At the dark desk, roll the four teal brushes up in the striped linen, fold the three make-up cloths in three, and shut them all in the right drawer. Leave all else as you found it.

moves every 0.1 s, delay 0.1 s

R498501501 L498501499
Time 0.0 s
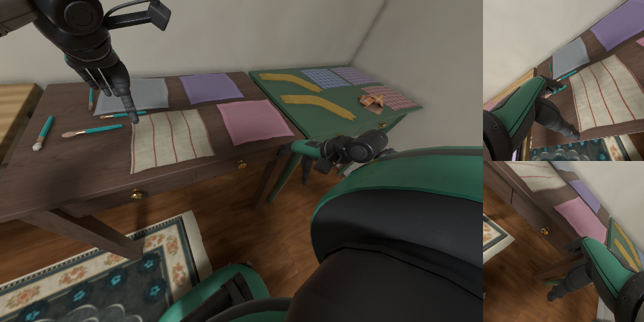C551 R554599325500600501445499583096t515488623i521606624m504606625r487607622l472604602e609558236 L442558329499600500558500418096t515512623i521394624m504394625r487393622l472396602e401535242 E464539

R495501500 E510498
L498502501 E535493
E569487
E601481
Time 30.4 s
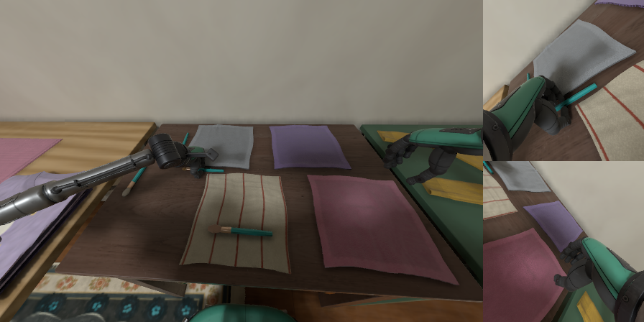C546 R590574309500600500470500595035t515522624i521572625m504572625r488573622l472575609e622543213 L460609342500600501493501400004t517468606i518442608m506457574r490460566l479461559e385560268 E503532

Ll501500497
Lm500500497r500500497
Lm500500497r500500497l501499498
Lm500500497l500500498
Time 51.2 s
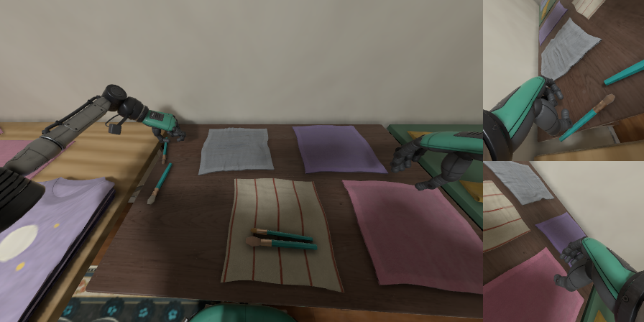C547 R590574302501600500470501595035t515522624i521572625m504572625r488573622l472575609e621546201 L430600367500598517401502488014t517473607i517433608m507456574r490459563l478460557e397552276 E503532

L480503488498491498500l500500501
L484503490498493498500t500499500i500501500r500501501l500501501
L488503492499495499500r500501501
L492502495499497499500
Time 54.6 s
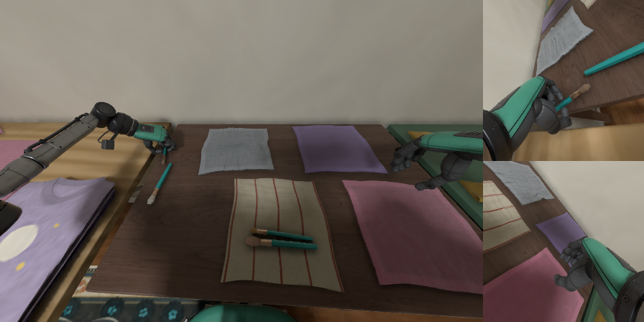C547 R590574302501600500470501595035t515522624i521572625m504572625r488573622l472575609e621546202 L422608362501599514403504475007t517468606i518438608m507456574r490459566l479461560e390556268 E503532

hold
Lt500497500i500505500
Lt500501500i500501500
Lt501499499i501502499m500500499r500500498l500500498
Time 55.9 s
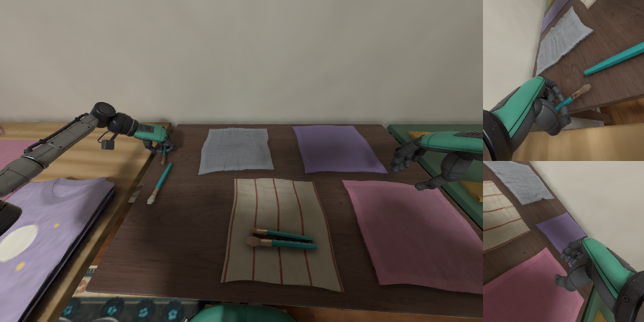C547 R590574302501600500470501595035t515522624i521572625m504572625r488573622l472575609e621546202 L422608362501599514403504475002t518466606i519443607m507456567r490459560l479460554e390556268 E503532

L500498498
L501494498m500499499r499499499l500499499
L502491498
L502491498e505492508
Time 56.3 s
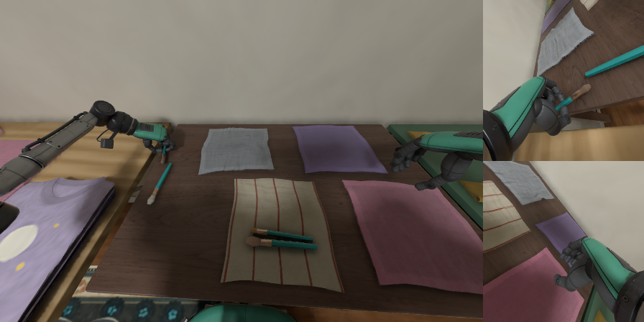C547 R590574302501600500470501595035t515522624i521572625m504572625r488573622l472575609e621546201 L422606362501599514403504475002t518466606i519443608m507456565r490458558l479459553e389556267 E503532

L502491497
L501491498
L501491498
L501492498
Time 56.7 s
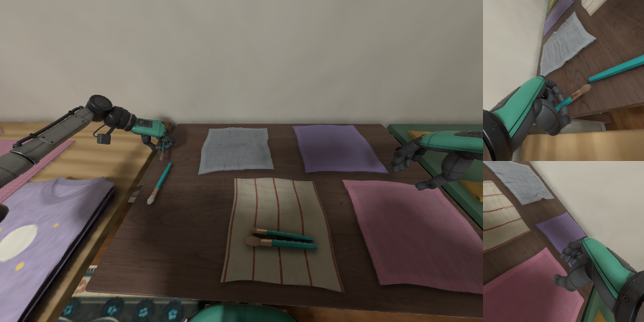C547 R590574302501600500470501595035t515522624i521572625m504572625r488573622l472575609e621546201 L423602361500599514403504475002t518466606i519443608m507455565r490458558l478459553e388553267 E503532

L501495498
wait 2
L499502499
hold
L502500497500499500500
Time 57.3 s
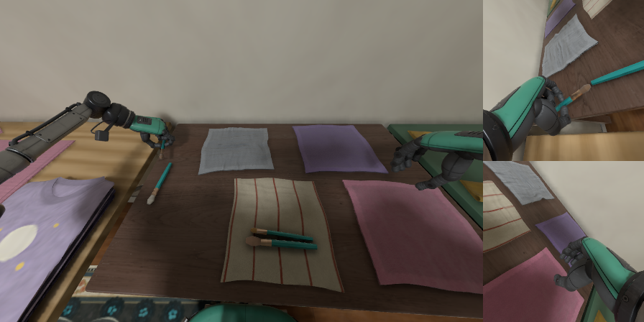C547 R590574302501600500470501595035t515522624i521572625m504572625r488573622l472575609e621546201 L424599361501599514403504475002t518466606i519443608m507455565r490458558l478459553e387552267 E503532

L508498493500496500500
L515495488500493500500
L521493483499490499500
L526491480499488499500
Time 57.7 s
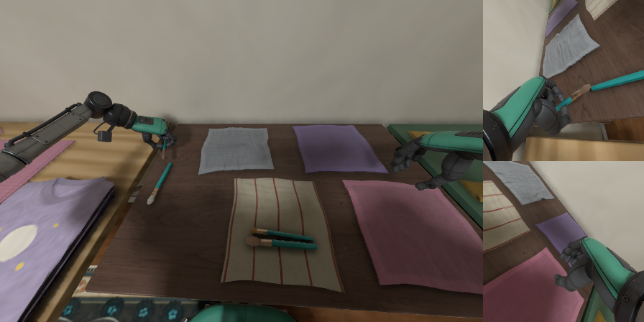C547 R590574302501600500470501595035t515522624i521572625m504572625r488573622l472575609e621546201 L427598359499599514405504470002t518466606i519443608m507455565r490458558l478459553e385552264 E503532

L529490478499487499500
L531490477499487499500
L531491476499486499500
L531493476499486499500e503494506
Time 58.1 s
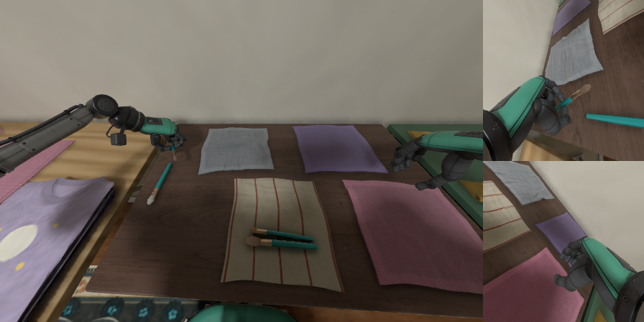C547 R590574302501600500470501595035t515522624i521572625m504572625r488573622l472575609e621546202 L439594351497599512411503454002t518466606i519443608m507455565r490458558l478459553e379550258 E503532

L531494476499486499500
L531496476498487499500
L531499475498487499500
L531500475499488499500
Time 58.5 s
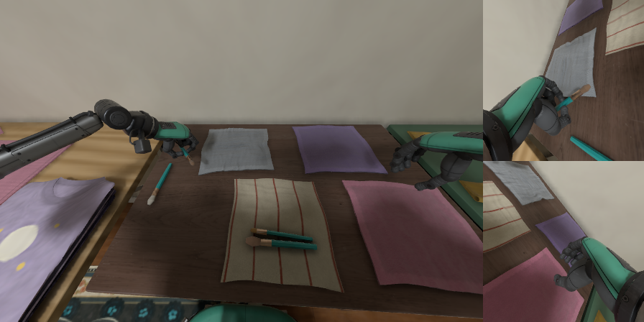C547 R590574302501600500470501595035t515522624i521572625m504572625r488573622l472575609e621546202 L452592342495599510422503438002t518466606i519443608m507455565r490458558l478459553e377548255 E503532

L532501474499489499500
L533501473499489499500
L533502472499489499500
L534502471499490499500
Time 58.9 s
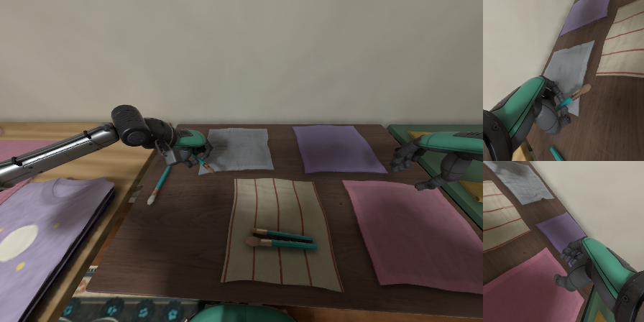C547 R590574302501600500470501595035t515522624i521572625m504572625r488573622l472575609e621546202 L466591332494599508432502426002t518466606i519443608m507455565r490458558l478459553e379549257 E503532

L535503471499490499500e533513535
L535503470499490499500e538513538
L535503471499490499500
L534504471499490500500
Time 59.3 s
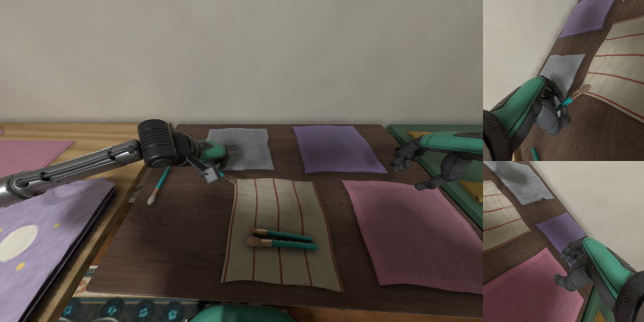C547 R590574302501600500470501595035t515522624i521572625m504572625r488573622l472575609e621546202 L481592320494600507443502418002t518466606i519443608m507455565r490458558l478459553e385553264 E503532

L534504471499490500500
L534504470499490499500
L533505471499490499500
L531506472499490500500
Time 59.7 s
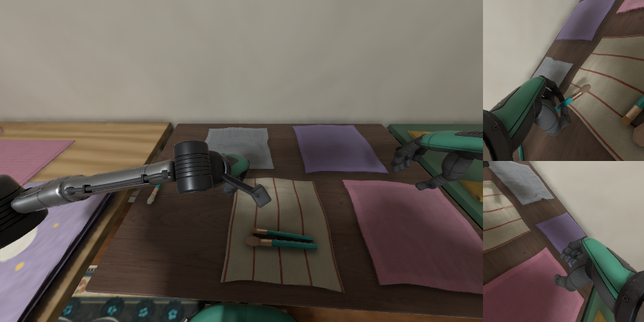C547 R590573302501600500470501595035t515522624i521572625m504572625r488573622l472575609e621546201 L495593308493600505456501410002t518466606i519443608m507455565r490458558l478459553e398559274 E503532

L529507474499490500500
L528507475499490500500e561509519
L526507476499490500500e560507515
L523507477499490500500e557507511
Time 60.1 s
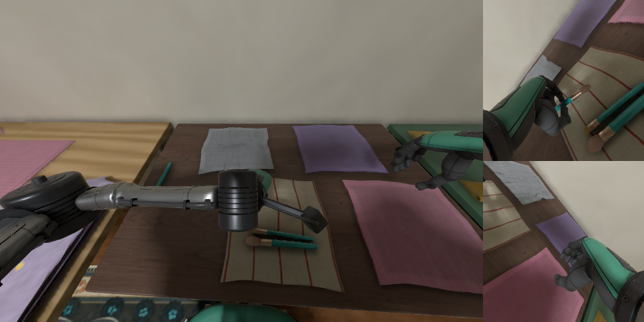C547 R590574302501600500470501595035t515522624i521572625m504572625r488573622l472575609e621546201 L508595298493600503469500405002t518466606i519443608m507455565r490458558l478459553e415564280 E503532

L521509479499490499500e553506508
L517510483500491499500e547498508
L513512486500494500500e539495507
L509515490500497500500e530499503
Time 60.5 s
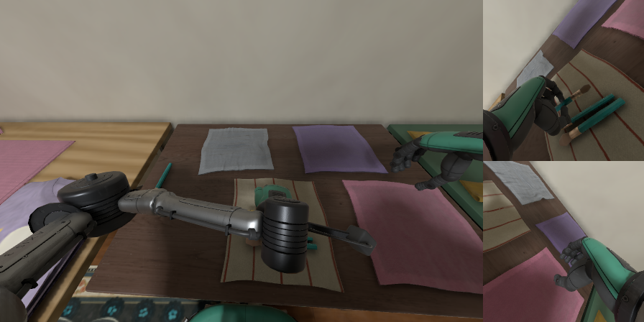C547 R590574302501600500470501595035t515522624i521572625m504572625r488573622l472575609e621546202 L517598290493600501482500402002t518466606i519443608m507455565r490458558l478459553e430567283 E503532

L505516493e523503500
L502513496e518503499
L500508498e516501500
L499503499500500500500
